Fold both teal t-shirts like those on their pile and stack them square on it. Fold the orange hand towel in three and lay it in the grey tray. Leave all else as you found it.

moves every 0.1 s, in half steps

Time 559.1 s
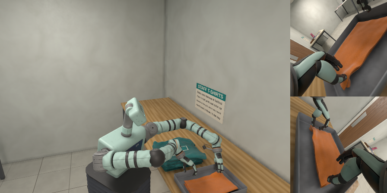C518 R573718508507600495582491443047t513509605i518569605m504569605e515655461 L625727525501600495488505599019t513476604i518445605m503444605e576676605

L496506499t500498500i500502500
L496508501t500501500i500500501m500501500
L498508501t500498500i500502500
L498506499t501488497i500508498m500505499
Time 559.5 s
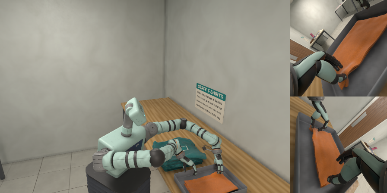C518 R573718508507600495582491443047t513509605i518569605m504569605e515655461 L625730525501600495488505599017t513475604i518446605m503445605e576677604

L496506499t500499500i500502500m500503500
L496508501t500494498i500505498m500503499
L498508501t499505502i500497501m500500501
L498506499
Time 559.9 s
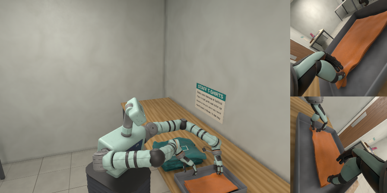C518 R573718508507600495582491443047t513509605i518569605m504569605e515655461 L625732525501600495488505599010t513471604i518450605m503447605e576678604

L498506499500500500500
L498508501t500502500
L496508501
L496506499
